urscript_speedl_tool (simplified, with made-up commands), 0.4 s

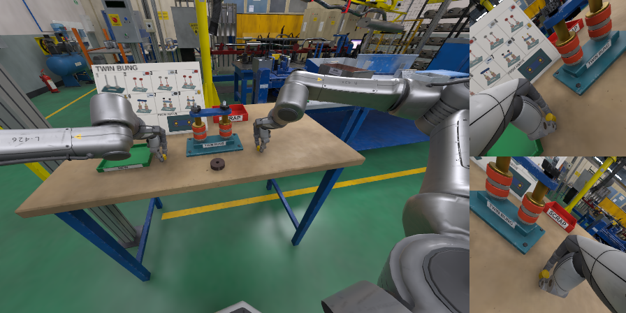R 98 354 504, 0 100 0, -31 0 95, 6, tips 16 34 134, 18 63 135, 7 48 70, -11 44 63. L -262 354 448, 0 100 0, 0 0 -100, 5, tips 16 -35 134, 17 -63 135, 7 -48 69, -11 -45 61. Base. Camera 370, 0 63 78, 100 0 0

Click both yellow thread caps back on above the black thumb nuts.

right: speedl(in_tool([0.025, 0.018, -0.124, 0.00, 0.00, -0.09]), a=5)
right: rq_move(255)
right: set_thumb([0.000, 0.000, 0.000])
right: set_index([0.000, 0.000, 0.000])
right: set_middle([0.000, 0.000, 0.000])
right: set_ring([0.000, 0.000, 0.000])
left: speedl(in_tool([0.022, -0.013, -0.127, 0.00, 0.00, 0.08]), a=5)
left: rq_move(255)
left: set_thumb([0.000, 0.000, 0.000])
left: set_index([0.000, 0.000, 0.000])
left: set_middle([0.000, -0.003, -0.001])
left: set_ring([0.000, -0.002, -0.002])
set_base([0.000, 0.000, 0.000])
